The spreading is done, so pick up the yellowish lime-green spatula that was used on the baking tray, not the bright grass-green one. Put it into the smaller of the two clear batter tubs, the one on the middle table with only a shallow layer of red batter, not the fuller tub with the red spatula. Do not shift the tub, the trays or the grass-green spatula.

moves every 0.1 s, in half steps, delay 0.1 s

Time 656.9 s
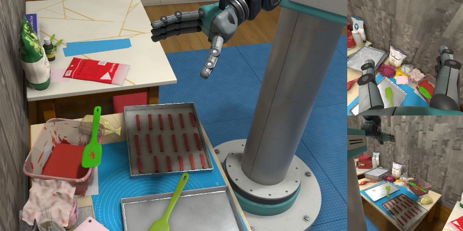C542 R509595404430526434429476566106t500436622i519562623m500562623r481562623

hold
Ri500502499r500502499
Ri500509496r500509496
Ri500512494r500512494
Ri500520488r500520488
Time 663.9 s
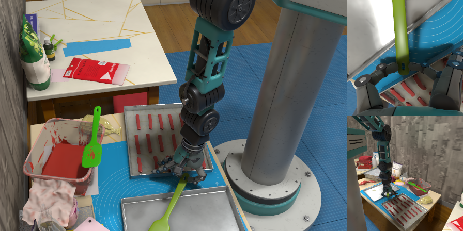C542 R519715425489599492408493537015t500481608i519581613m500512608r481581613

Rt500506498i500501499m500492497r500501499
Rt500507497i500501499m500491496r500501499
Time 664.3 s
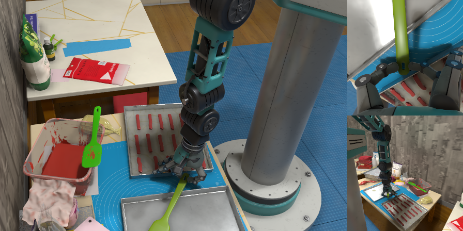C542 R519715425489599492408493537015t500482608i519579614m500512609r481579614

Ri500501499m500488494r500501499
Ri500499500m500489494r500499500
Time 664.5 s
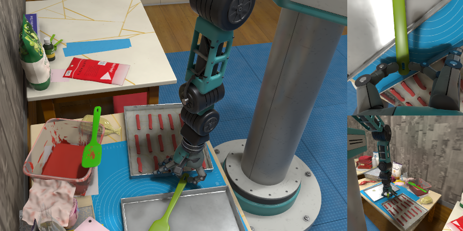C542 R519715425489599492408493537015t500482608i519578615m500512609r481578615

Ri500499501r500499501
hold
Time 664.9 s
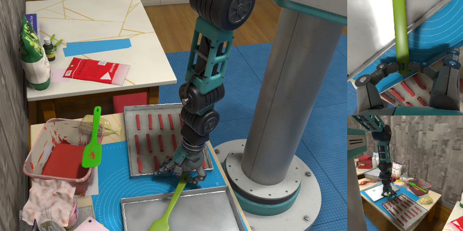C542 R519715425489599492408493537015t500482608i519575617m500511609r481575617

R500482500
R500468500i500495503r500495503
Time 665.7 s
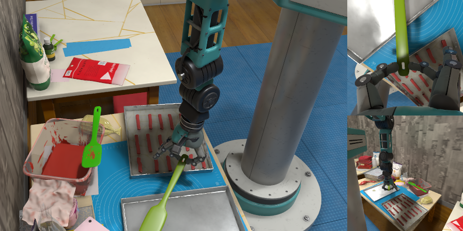C542 R516695426489599492408493537015t500482608i519568621m500511609r481568621

R484464508t500512494m500484490
R491480504t500513492m500482488
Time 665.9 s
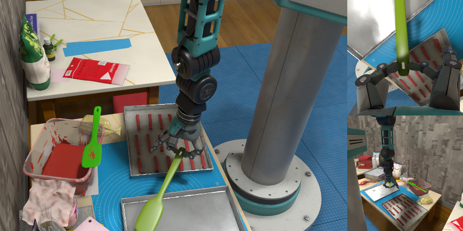C542 R514690427489599492408493537014t500482608i519567621m500511609r481567621

Rt500514491m500480486
Rt500515490m500478484
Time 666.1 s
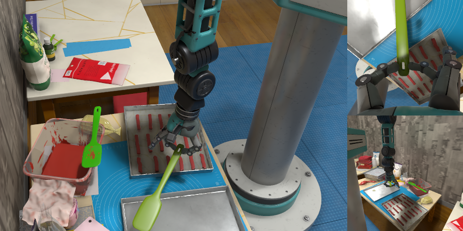C542 R513689428489599492408493537014t500482608i519567621m500511609r481567621

Rt500514491i500499500m500480486r500499500
R498500501t500511494i500498501m500485491r500498501
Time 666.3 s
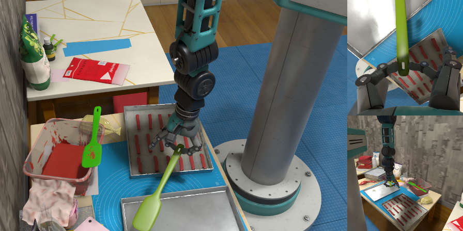C542 R513689428489599492408493537014t500482608i519567621m500511609r481567621

R487490506501498502500t500508495m500489494
R474478515i500498501r500498501
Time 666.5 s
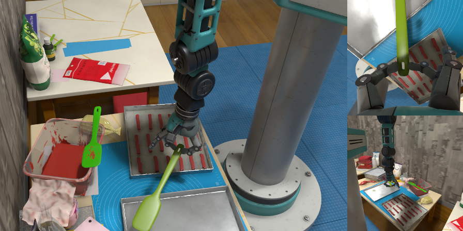C542 R513688428489599492407493537014t500482609i519566622m500511609r481566622

R460464522502496504500i500499500r500499500
R447456529503492505500
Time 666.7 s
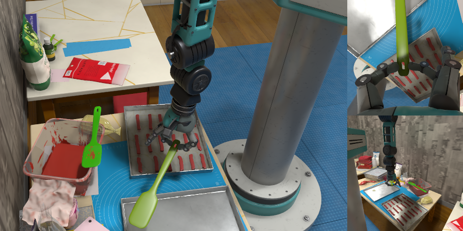C542 R509685430488599492407492536014t500482609i519565622m500511609r481565622

R435448535505490506500
R426446539506490508500
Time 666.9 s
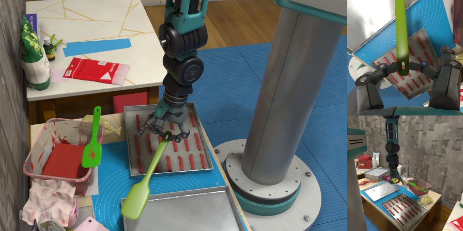C542 R501679434486599494406488532014t500482608i519565622m500511609r481565622

R419448543507488510500
R414456547508484512500
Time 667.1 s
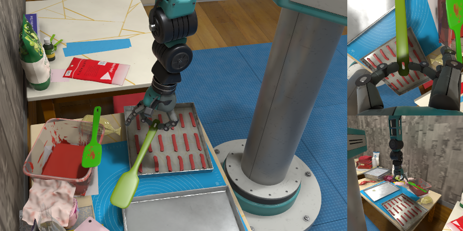C542 R492673439482598496405484527014t500482608i519565622m500511609r481565622

R410464547508482512500
R410472547509482513500
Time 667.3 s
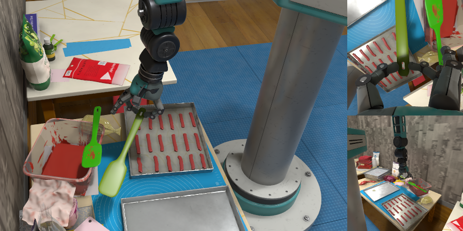C542 R482669444478598497404479520014t500482608i519565622m500511609r481565622

R409480550512482514500
R409486550512480514500
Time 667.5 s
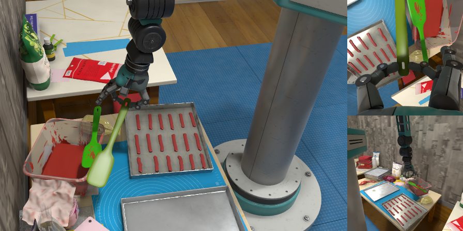C542 R475667448474597499404475515014t500482608i519565622m500511609r481565622

R407488551511480517500
R407488551511480517500
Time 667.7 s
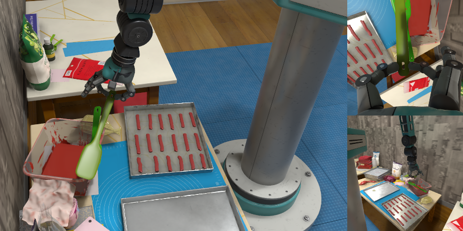C542 R464665454469595501405469506014t500482608i519565622m500511609r481565622

R407488551511478517500m500489494
R407492551510478515500t500509495m500488493
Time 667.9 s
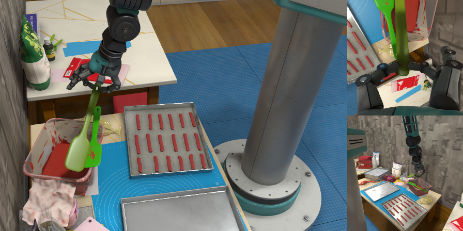C542 R451663461461592503408462495014t500482608i519565622m500511609r481565622

R414514547512482514500t500510494m500486492
R423538543509484513500t500508495m500489494
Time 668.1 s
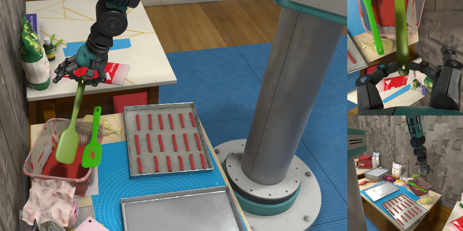C542 R441664466456590504411457487014t500482608i519565622m500511609r481565622

R448562530507488510500t500509494m500487492
R472576516503494505500t500511494m500485491
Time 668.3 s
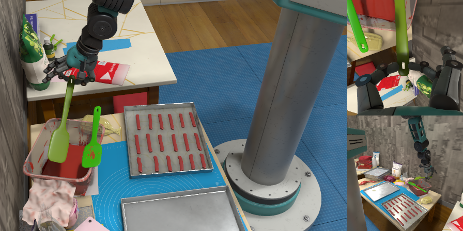C542 R435671470453588504413455481014t500482608i519565622m500511610r481565622

R493576504t500512493m500483489
R500568500499498503500t500513492m500481487
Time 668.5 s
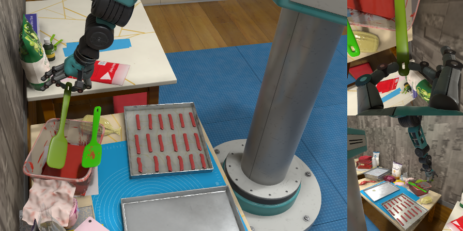C542 R434677471453588504413454480014t500482608i519565622m500511610r481565622

R501556497
R502544499500500500500t500509494i500499501m500487492r500499501
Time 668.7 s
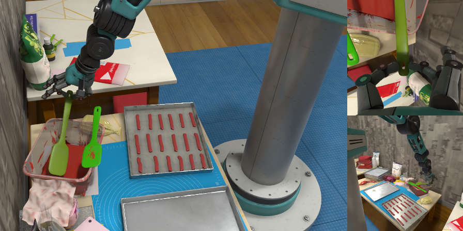C542 R434685471452588504414454479014t500482608i519565622m500511609r481565622

R500528500t500508495i500499500m500489494r500499500
R500518500
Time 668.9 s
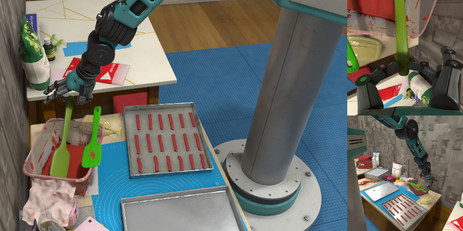C542 R434689471452588504414454480014t500482608i519565622m500511610r481565622

hold
R500502500
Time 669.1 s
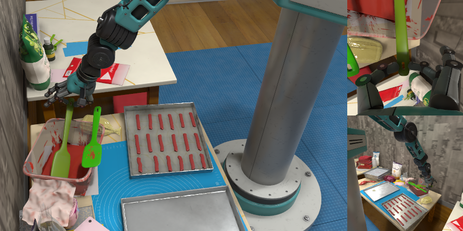C542 R434690471452588504414454480014t500482608i519564622m500511610r481564622

hold
hold
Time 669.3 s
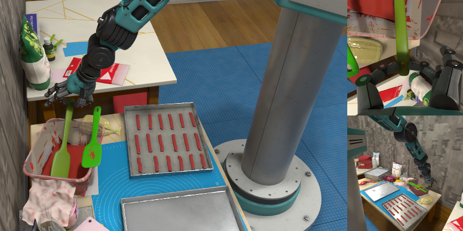C542 R434690471452588504414454480014t500482608i519564622m500511610r481564622

hold
hold
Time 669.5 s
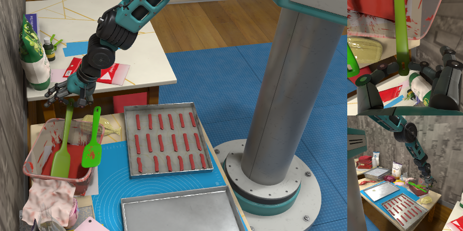C542 R434690471452588504414454480014t500482608i519564622m500511610r481564622

hold
Rt500507496i500501500m500490494r500501500
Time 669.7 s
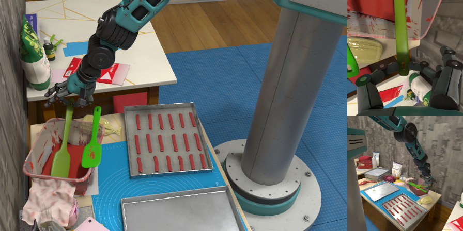C542 R434690471452588504414454480014t500482608i519564622m500511610r481564622

Rt500503498m500495498
Rt500499500i500499500m500499500r500499500
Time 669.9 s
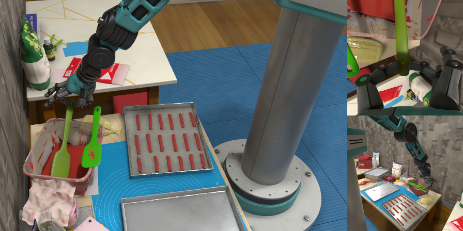C542 R434690471452588504414454480014t500482608i519565622m500511610r481565622

Ri500499500m500501500r500499500
Rt500499500
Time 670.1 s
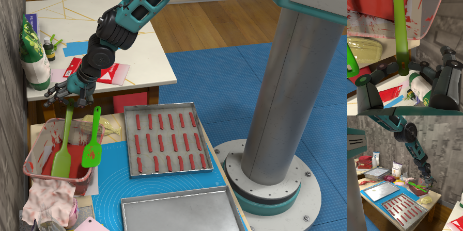C542 R434690471452588504414454480015t500482608i519564622m500512610r481564622

Rt500499500m500502500
Rt500497500i500503499m500503500r500503499
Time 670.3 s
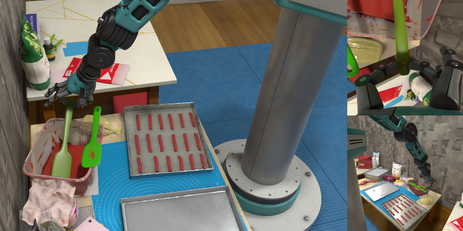C542 R434690471452588504414454480017t500481608i519564622m500513610r481564622

Rt500493500i500507497m500508499r500507497
Rt500492500i500513493m500510499r500513493
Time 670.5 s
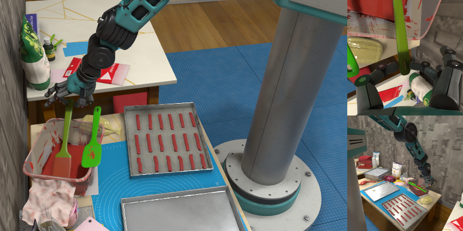C542 R434690471452588504414454480019t500480608i519565622m500514610r481565622

Rt500492499i500512493m500510499r500512493
Rt500496500i500514491r500514491
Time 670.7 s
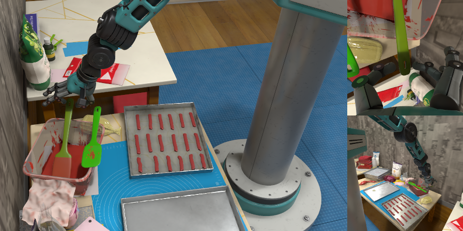C542 R434690471452588504414454480029t500476608i519572618m500520609r481572618

Rt500499500i500511493r500511493
Ri500508494r500508494
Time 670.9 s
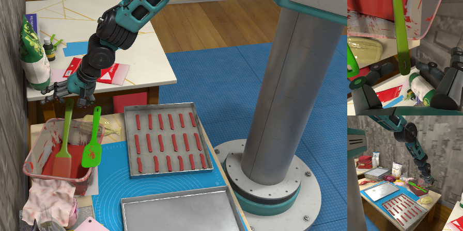C542 R434690471452588504414454480036t500473608i519579614m500524609r481579614

Ri500505496r500505496
hold
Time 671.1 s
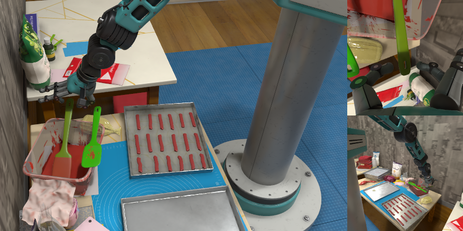C542 R434690471452588504414454480036t500474608i519585610m500525609r481585610

R502494499i500503497r500503497
R506484499t500499500
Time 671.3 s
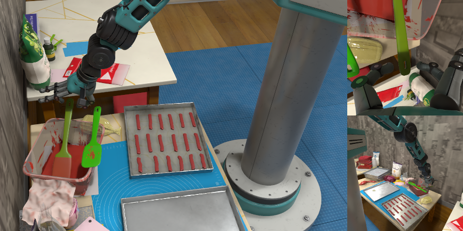C542 R434689471452588504414454480036t500474608i519584610m500525609r481584610

R508470498t500496500m500504500
R513458498t500495500m500505500
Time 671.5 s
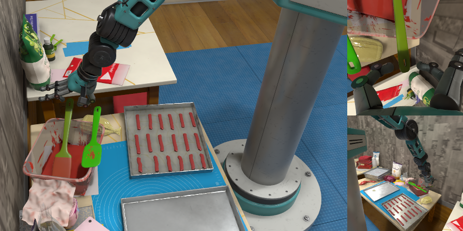C542 R435688471452588504414454480036t500474608i519584610m500525609r481584610

R522444500499500498500
R530432501498500496500
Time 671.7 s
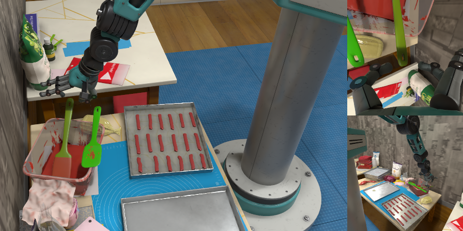C542 R437681471452588503414454480043t500470608i519584610m500529609r481584610

R537428502497500495500
R542430504497498490500
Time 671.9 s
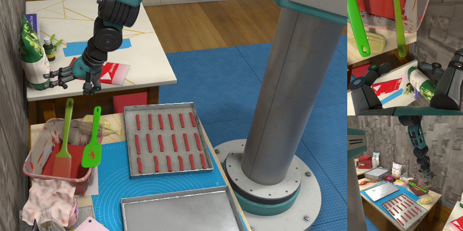C542 R441673471453588502413455480045t500469608i519584610m500529609r481584610

R540436505497498490500
R533444504497498490500
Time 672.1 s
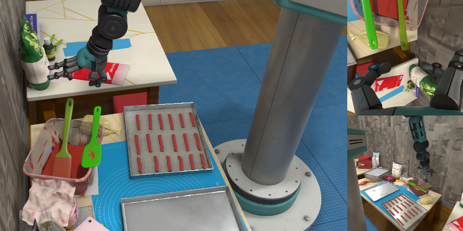C542 R445667471456590501412457480045t500469608i519584610m500530609r481584610

R526458503
R520470504497500495500
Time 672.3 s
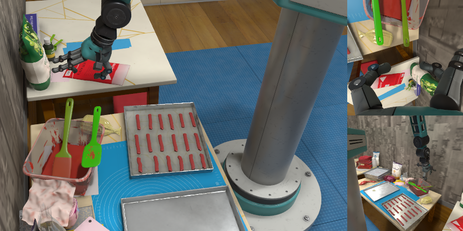C542 R448661471459591500411460479046t500469608i519584610m500530609r481584610

R512484501
hold
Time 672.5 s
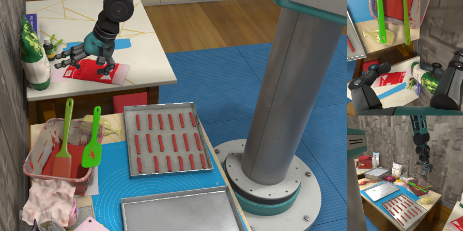C542 R450659472460592500410461480046t500469608i519584610m500530609r481584610

R500500500
hold
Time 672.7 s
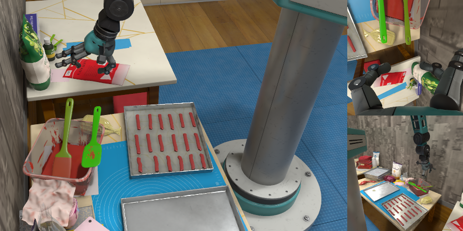C542 R450658472460592499410461480046t500469608i519584610m500530609r481584610

R500500500
hold
